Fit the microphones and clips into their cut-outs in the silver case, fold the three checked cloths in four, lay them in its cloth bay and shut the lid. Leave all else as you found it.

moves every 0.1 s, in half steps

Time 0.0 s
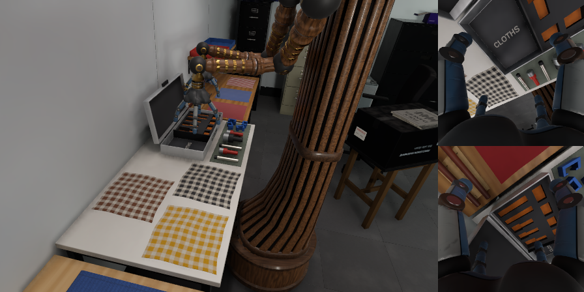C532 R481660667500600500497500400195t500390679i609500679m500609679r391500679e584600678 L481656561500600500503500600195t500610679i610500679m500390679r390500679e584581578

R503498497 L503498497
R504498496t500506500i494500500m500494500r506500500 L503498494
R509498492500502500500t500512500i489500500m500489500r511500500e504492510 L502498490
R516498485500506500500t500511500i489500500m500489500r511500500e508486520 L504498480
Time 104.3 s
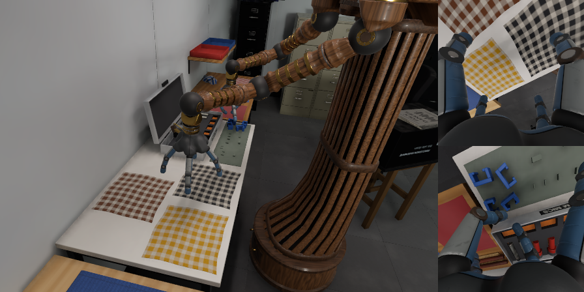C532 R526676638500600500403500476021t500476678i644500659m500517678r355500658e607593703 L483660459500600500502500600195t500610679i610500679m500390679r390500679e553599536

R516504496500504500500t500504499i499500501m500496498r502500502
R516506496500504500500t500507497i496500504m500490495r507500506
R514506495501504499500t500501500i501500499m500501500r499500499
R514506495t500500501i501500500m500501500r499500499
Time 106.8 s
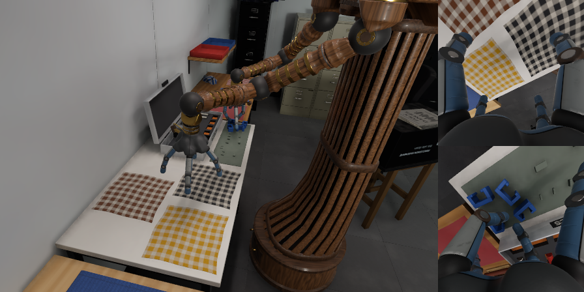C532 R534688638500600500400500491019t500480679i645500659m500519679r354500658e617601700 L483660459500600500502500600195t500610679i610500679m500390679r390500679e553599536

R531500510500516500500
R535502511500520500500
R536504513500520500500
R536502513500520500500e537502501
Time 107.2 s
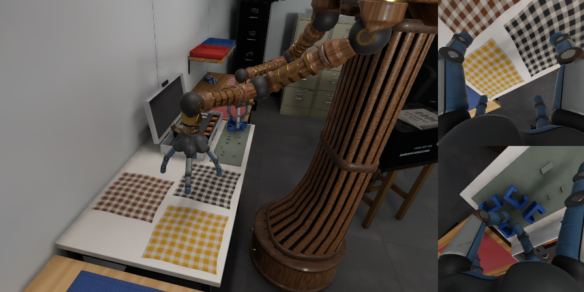C532 R541689641500600500400500505019t500480679i645500659m500519679r354500658e626602700 L483660459500600500502500600195t500610679i610500679m500390679r390500679e553599536

R536502513500522500500
R535502511500520500500
R531502510500516500500e525496504
R527502508500514500500e512486510
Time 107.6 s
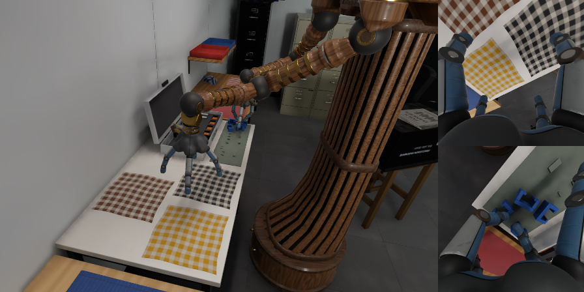C532 R549690644499600500402499520019t500480679i645500659m500519679r354500658e635602701 L483660459500600500502500600195t500610679i610500679m500390679r390500679e553599536

R520500506500510500500e502482514
R513500505501506499500e495484513
R506500500500504500500e493492507
R503498500
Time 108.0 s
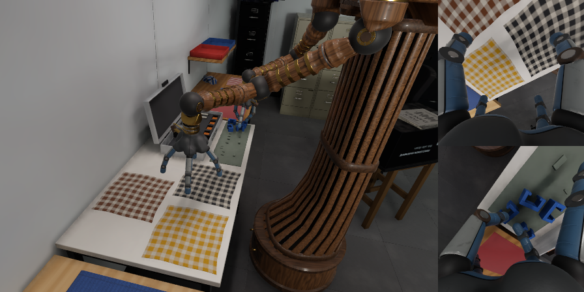C532 R551690645499600500403499526019t500480679i645500659m500519679r354500658e635599703 L483660459500600500502500600195t500610679i610500679m500390679r390500679e553599536

hold
hold
hold
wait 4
R503502497
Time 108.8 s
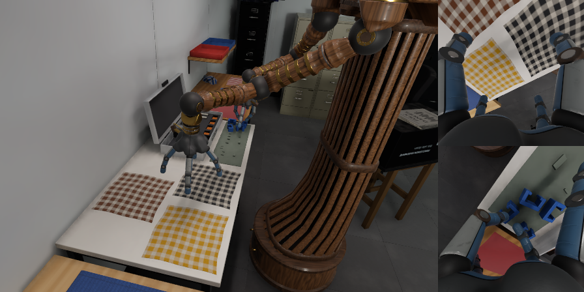C532 R551690645499600500403499526019t500480679i645500659m500519679r354500658e636599703 L483660459500600500502500600195t500610679i610500679m500390679r390500679e553599536

R503504497
R501506499
R501506499
R501510499
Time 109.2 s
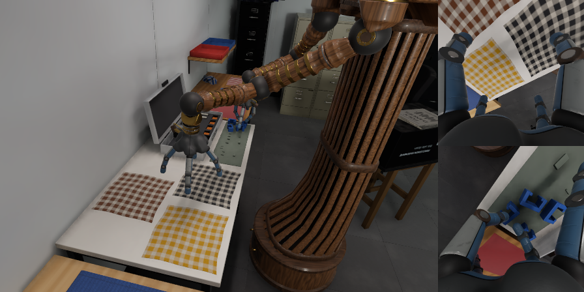C532 R551692645499600500403499526019t500480679i645500659m500519679r354500658e636599703 L483660459500600500502500600195t500610679i610500679m500390679r390500679e553599536

R503512497501500499500
R503514497
R501514499500502500500
R501512499
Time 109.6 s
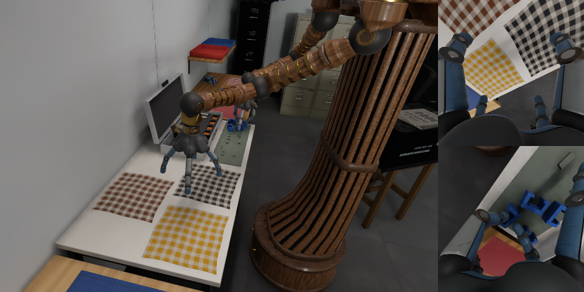C532 R551695645500600500404500527019t500480679i645500659m500519679r354500658e635600702 L483660459500600500502500600195t500610679i610500679m500390679r390500679e553599536

R503508497
R503504497
R501502499
hold
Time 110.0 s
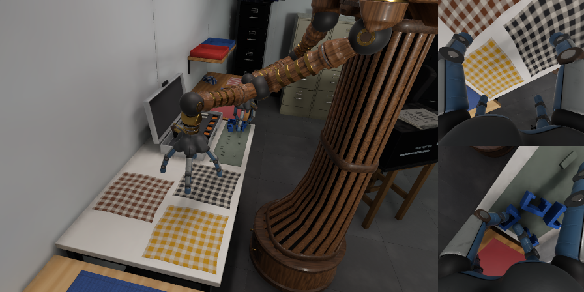C532 R552697645500600500404500527019t500480679i645500659m500519679r354500658e635601701 L483660459500600500502500600195t500610679i610500679m500390679r390500679e553599536

hold
hold
Rt500505500m500495500
hold
Rt500506500m500495500
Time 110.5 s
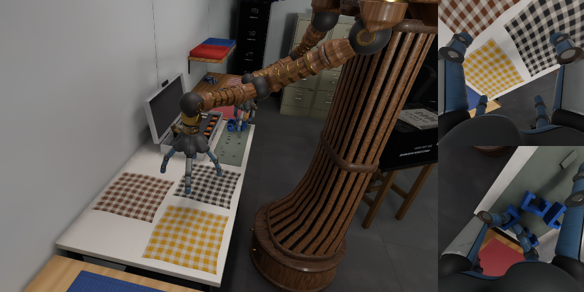C532 R551697645500600500404500527011t500485679i645500659m500515679r354500658e635601701 L483660459500600500502500600195t500610679i610500679m500390679r390500679e553599536

Rt500506500m500495500
Rt500505500m500495500
Rt500502499m500498499
Rt500504497i500499500m500493496r502500502
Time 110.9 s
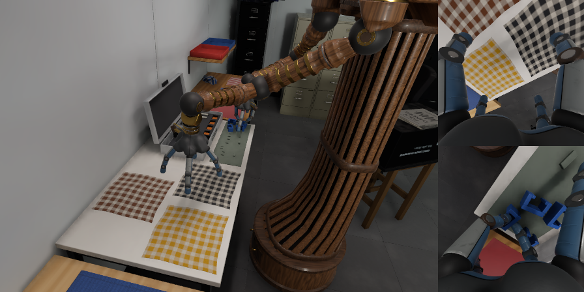C532 R552697645500600500404500527007t500487680i645500659m500514680r354500658e635601702 L483660459500600500502500600195t500610679i610500679m500390679r390500679e553599536

Rt500507495i496500503m500489493r507500505
Rt500509494i492500507m500487492r507500506
Rt500508495i490500508r508500506
Rt500509495i493500505r508500506
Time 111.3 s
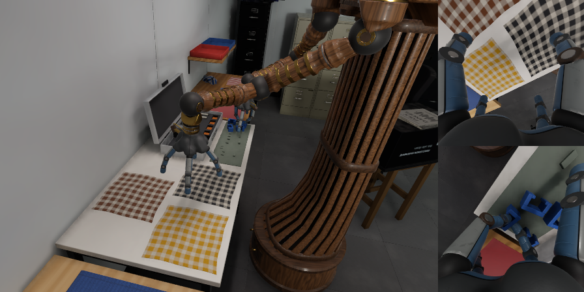C532 R551697645500600500404500527005t500488679i635500667m500512679r362500664e635601701 L483660459500600500502500600195t500610679i610500679m500390679r390500679e553599536

Ri494500504r508500506
Ri495500503r508500505
Ri494500504r508500505
Ri493500504r508500505
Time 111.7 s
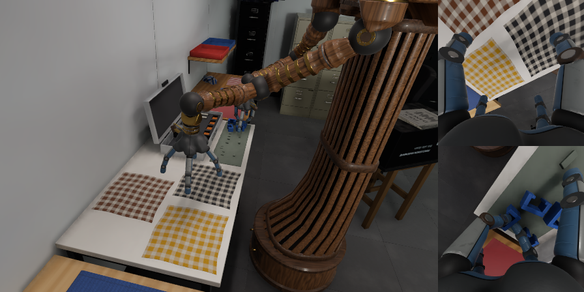C532 R551697645500600500404500527005t500488679i628500671m500512679r372500671e635601701 L483660459500600500502500600195t500610679i610500679m500390679r390500679e553599536

Rt500508496r508500505
Ri496500502r508500504
Ri496500502r505500502
hold
Ri496500502r504500501
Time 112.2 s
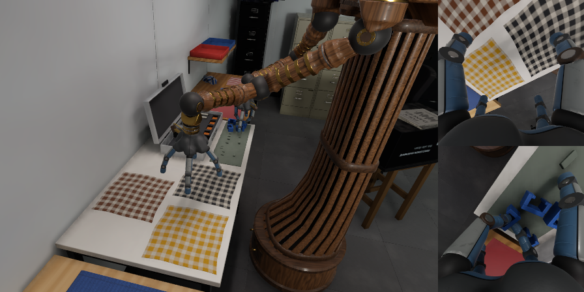C532 R551697645500600500404500527005t500488679i621500675m500512679r381500676e635601701 L483660459500600500502500600195t500610679i610500679m500390679r390500679e553599536

hold
R503494497
R503488497i498500501
R501476499
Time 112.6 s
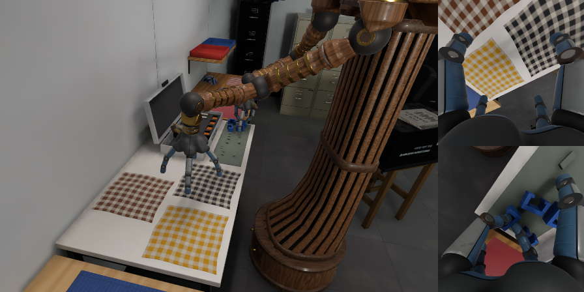C532 R552695645500600500404500527005t500488679i619500676m500512679r385500677e635601702 L483660459500600500502500600195t500610679i610500679m500390679r390500679e553599536

R501464499500498500500
R501452499
R501442499
R492440497
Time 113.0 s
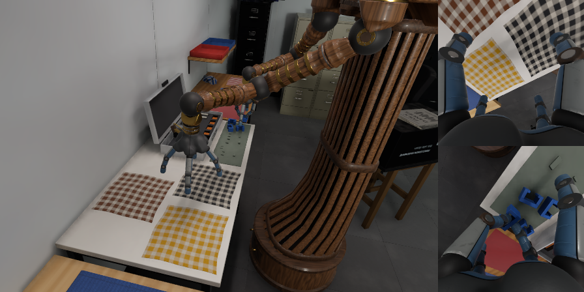C532 R551684645500600500403500526005t500488679i618500676m500512679r385500677e636597704 L483660459500600500502500600195t500610679i610500679m500390679r390500679e553599536

R478446494500498500500
R464460490
R448476488501498499500
R441490487
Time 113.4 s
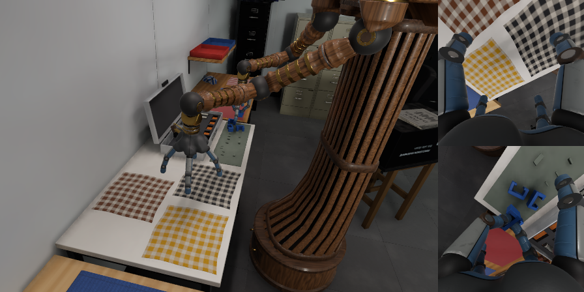C532 R542677643500600501403500525005t500488679i618500676m500512679r385500677e627597705 L483660459500600500502500600195t500610679i610500679m500390679r390500679e553599536

R438496487500498500500
R441498487
R442498488
R441498487500498503500e440498485
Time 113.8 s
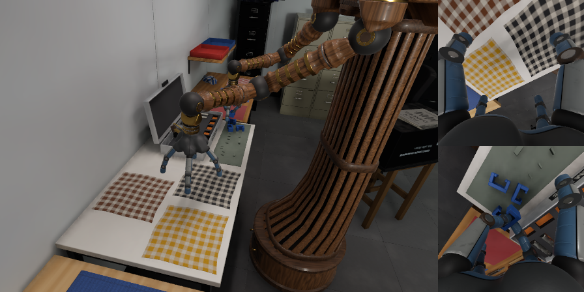C532 R528677641501600500403501524005t500488679i618500676m500512679r385500677e614598701 L483660459500600500502500600195t500610679i610500679m500390679r390500679e553599536

R438498487
R440498488501498501500
R441498487500498500500
R441498487
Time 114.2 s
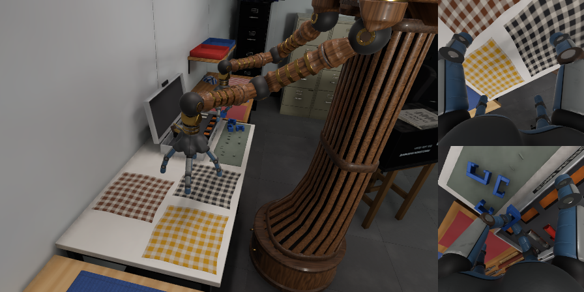C532 R514677638502600500403502522005t500488679i618500676m500512679r385500677e601598697 L483661459500600500502500600195t500610679i610500679m500390679r390500679e553599536

R440498488500498503500
R442502488e444492481
R445508488
R455518490500498503500
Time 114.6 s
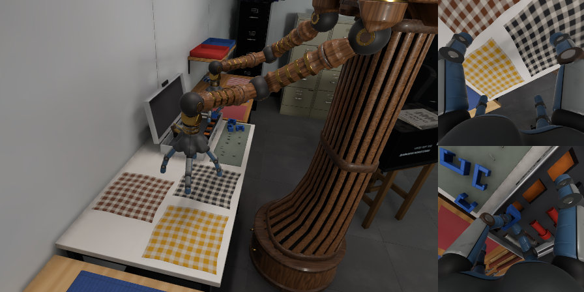C532 R501679636501600500402501521005t500488679i618500676m500512679r385500677e589597693 L483660459500600500502500600195t500610679i610500679m500390679r390500679e553599536

R473530492
R489530497
R499522499
R504512499
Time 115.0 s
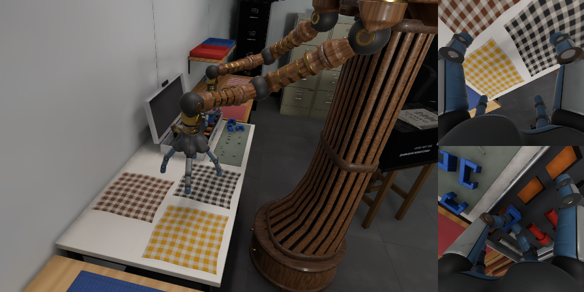C532 R498685636501600500402501521005t500488679i618500676m500512679r385500677e586599689 L483660459500600500502500600195t500610679i610500679m500390679r390500679e553599536

R503504497
hold
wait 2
Rt500509495i502500499m500488494r496500498
Rr494500497
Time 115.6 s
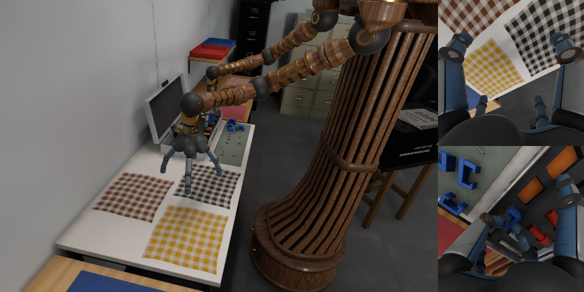C532 R498686636500600500402500521005t500488679i618500676m500512679r384500676e586599689 L483660459500600500502500600195t500610679i610500679m500390679r390500679e553599536

hold
Ri502500499m500488493r495500497
Ri502500499r495500497
Rr495500497
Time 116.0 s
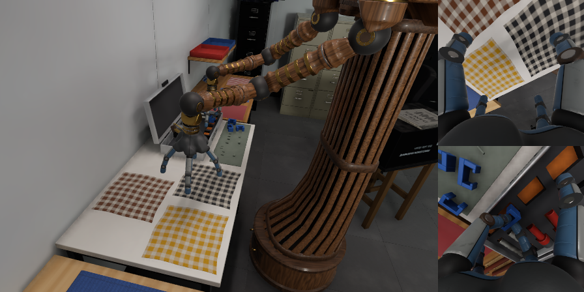C532 R498686636500600500402500521005t500488679i621500675m500512679r378500673e586599689 L483660459500600500502500600195t500610679i610500679m500390679r390500679e553599536

Ri502500499r495500497
Ri502500499r495500497
hold
hold
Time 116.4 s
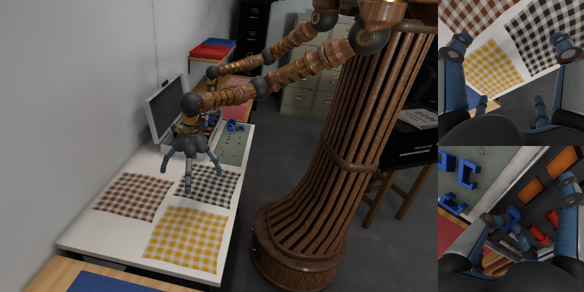C532 R498686636500600500402500521005t500488679i623500674m500512679r372500669e586599689 L483660459500600500502500600195t500610679i610500679m500390679r390500679e553599536

hold
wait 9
Rt500507496i521500485m500490494r485500490
Rt500514491i515500490m500479487r491500495
R503500500t500520487i503500498m500471480r500500501
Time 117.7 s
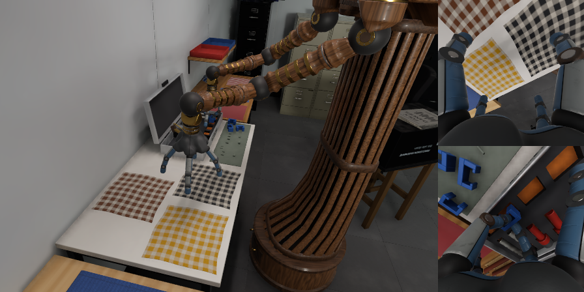C532 R498686636500600500402500521004t500489678i637500665m500512679r361500663e586599689 L483660459500600500502500600195t500610679i610500679m500390679r390500679e553599536

R503502500i492500505r507500505
R501502499r508500505
R501502499i492500505r508500505
R503504497i492500505r508500505
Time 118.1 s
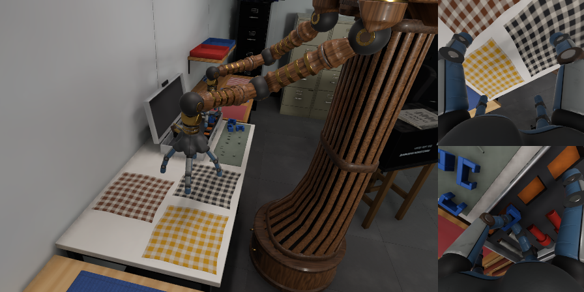C532 R498687636500600500402500521004t500489678i627500672m500512678r372500670e587600689 L483660459500600500502500600195t500610679i610500679m500390679r390500679e553599536

R504504499i491500505r508500505
R503502500i493500504r508500504
R501502499i495500502r508500504
R503502497i496500502r508500504
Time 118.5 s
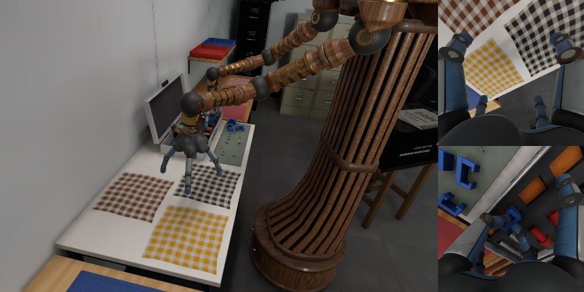C532 R498688636500600500402500521004t500489678i618500676m500512678r377500673e587600689 L483660459500600500502500600195t500610679i610500679m500390679r390500679e553599536

R503502497
hold
hold
Ri504500497r491500494
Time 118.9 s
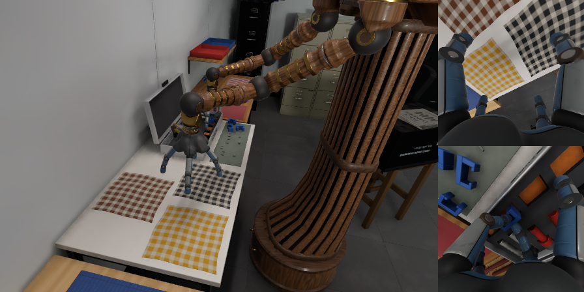C532 R498688636500600501402500521004t500489678i616500677m500512678r378500674e586600689 L483660459500600500502500600195t500610679i610500679m500390679r390500679e553599536

Ri505500497r489500494
Ri506500496r489500493
Ri508500495r489500493
Ri507500495r493500495
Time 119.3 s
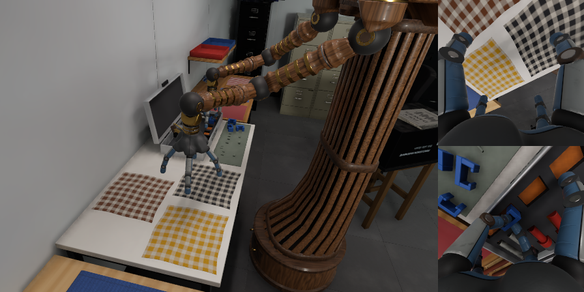C532 R498688636500600500402500521004t500489678i624500672m500512678r365500666e587600689 L483660459500600500502500600195t500610679i610500679m500390679r390500679e553599536

Ri508500495r494500495
Ri508500494r498500498
Ri509500494
hold
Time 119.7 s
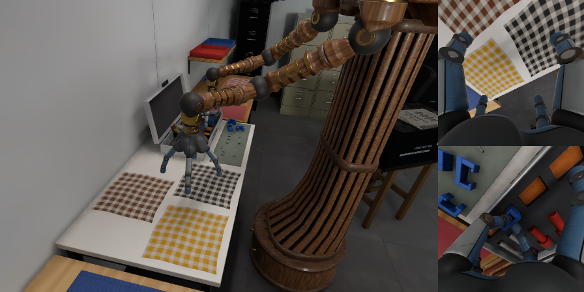C532 R498688636500600500402500521004t500489678i634500665m500512678r361500663e587600689 L483660459500600500502500600195t500610679i610500679m500390679r390500679e553599536

hold
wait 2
R503500497
R503502497
R501504499
